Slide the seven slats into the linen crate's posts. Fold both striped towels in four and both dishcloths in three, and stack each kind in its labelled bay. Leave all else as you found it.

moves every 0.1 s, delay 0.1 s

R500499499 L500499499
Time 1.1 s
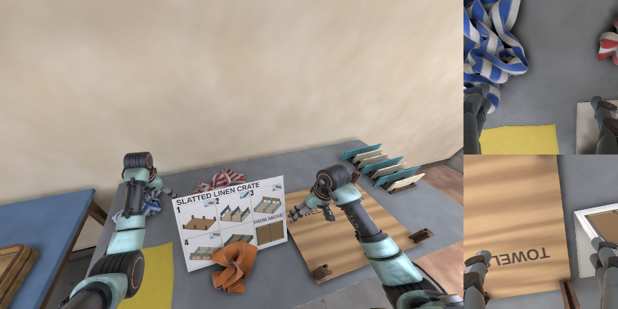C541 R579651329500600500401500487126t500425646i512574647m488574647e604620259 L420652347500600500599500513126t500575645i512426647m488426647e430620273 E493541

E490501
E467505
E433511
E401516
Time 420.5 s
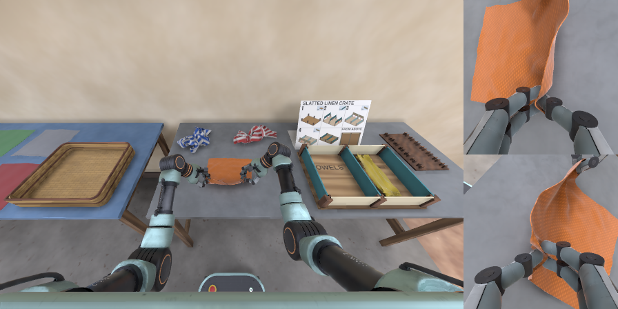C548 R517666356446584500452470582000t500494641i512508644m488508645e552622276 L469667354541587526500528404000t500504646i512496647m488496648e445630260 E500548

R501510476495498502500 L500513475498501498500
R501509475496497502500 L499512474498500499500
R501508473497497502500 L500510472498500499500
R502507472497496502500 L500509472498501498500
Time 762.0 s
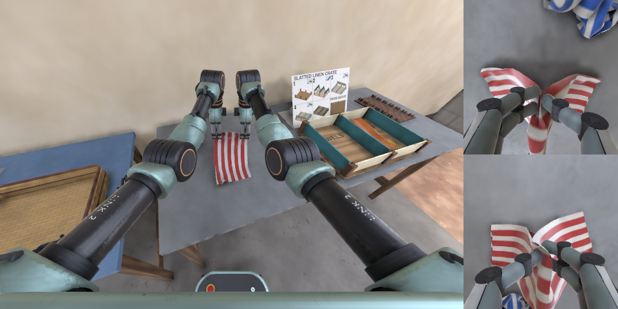C548 R514616383500600497499497400000t500494642i512509645m488509645e535572309 L485616383500600497499503600002t500509643i512491645m488491644e464573309 E500548

R500477498e501477500 L499477498e500476500
R500477498e501476501 L500477499e500476501
R500477499e501476501 L500477499e500475501
R500478499e501477501 L500477498e500477501
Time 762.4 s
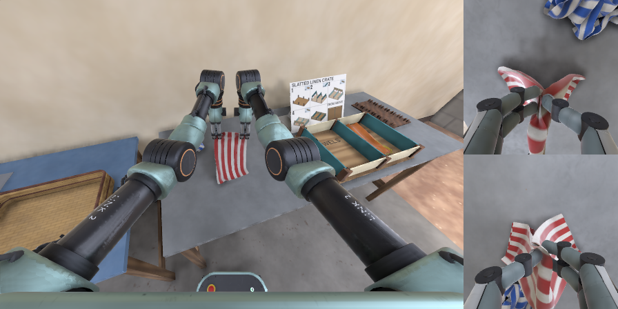C548 R514616382500600497499497400000t500494642i512509645m488509645e535572309 L484616383500600497499503600002t500509643i512491645m488491644e464573309 E500548

R500478499e501477501 L500478498e500477500
R500477498e501477500 L500478499e500476500
R500476498e501476500 L500476499e500475501
R500476498e501476501 L500475498e500475501
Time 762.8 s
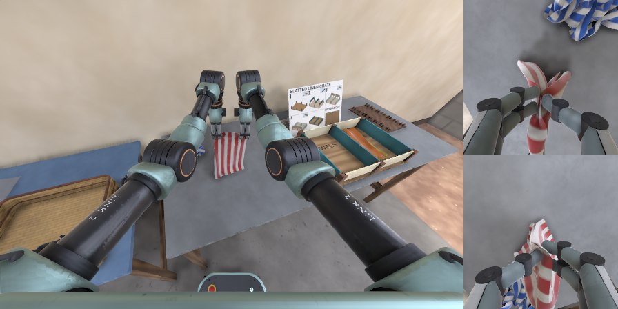C548 R514616382500600497499497400000t500494642i512509645m488509645e535572309 L484617383500600497499503600002t500509643i512491645m488491644e464574309 E500548

R500476499e501475501 L500476498e500476501
R500476499e501476501 L500477499e500476501
R501479498e501479501 L500479499e500478501
R501479498e501478500 L499479498e500478500
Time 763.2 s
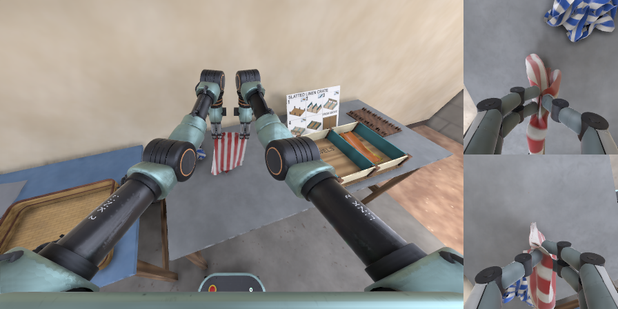C548 R514616382500600497499497400000t500494642i512509645m488509645e535572309 L485616383500600497499503600002t500509643i512491645m488491644e464573309 E500548

R500478498e501477500 L499478498e500477500
R500477498e501475501 L500477498e500475501
R500476498e501475501 L500476498e500474501
R500476499e501475501 L500475498e500475501
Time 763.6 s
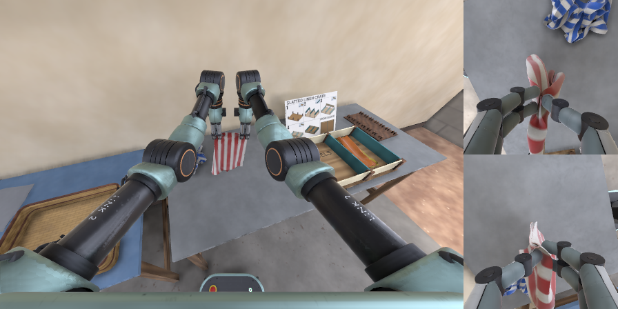C548 R514616382500600497499497400000t500494642i512509645m488509645e535572309 L484617382500600497499503600002t500509643i512491645m488491644e464574309 E500548

R500476499e501475501 L500476499e500475501
R500477498e501476501 L500477499e500475501
R500479498e501478500 L500480498e500477500
R500484498e501480500 L500483498e500480500
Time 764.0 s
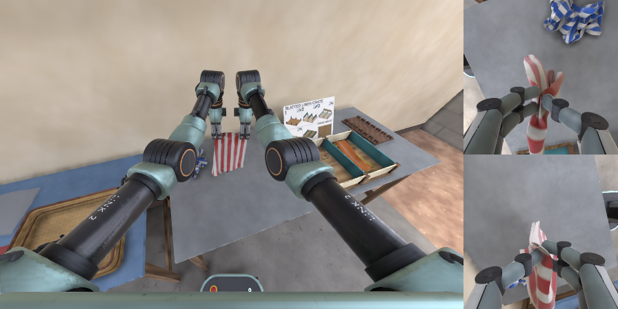C548 R514617382500600497499497400000t500494642i512509645m488509645e535572309 L484617383500600497499503600002t500509643i512491645m488491644e464573309 E500548

R500488499e501484500 L500487498e500484500
R500492499 L500491498
R501496498
hold
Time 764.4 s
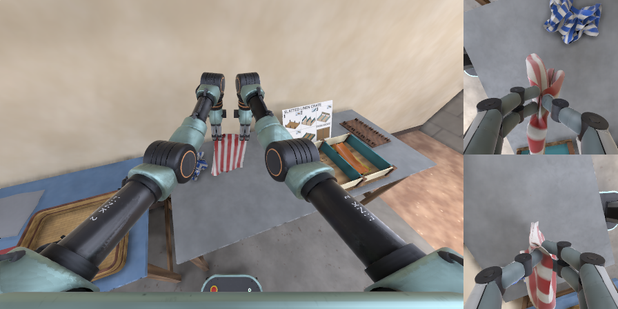C548 R514618383500600497499497400000t500494642i512509645m488509645e535572309 L484618382500600497499503600002t500509643i512491645m488491644e464573308 E500548

hold
hold
hold
hold
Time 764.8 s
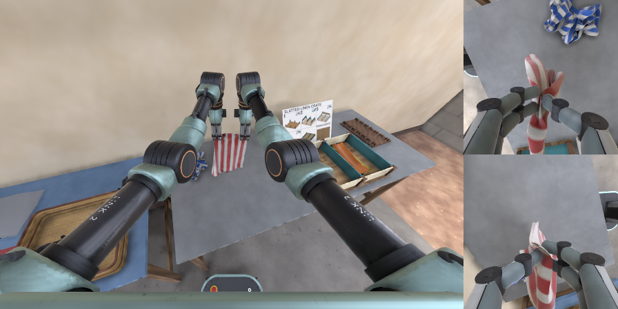C548 R514618382500600497499497400000t500494642i512509645m488509645e535572308 L484618382500600497499503600002t500509643i512491645m488491644e464573308 E500548

hold
hold
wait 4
B500498500
B500494501
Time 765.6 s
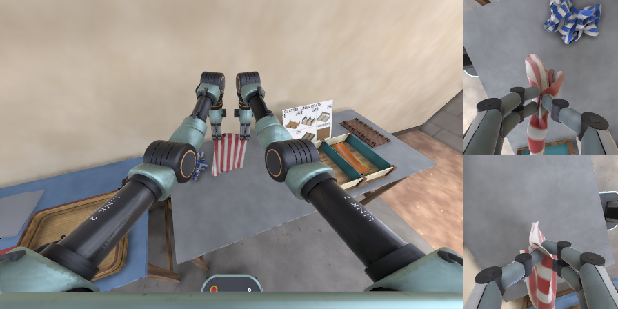C548 R514618382500600497499497400000t500494642i512509645m488509645e535572308 L485618382500600497499503600002t500509643i512491645m488491644e464573308 E500548

L500499499 B499488503
B499482504
B498476505
B498471506
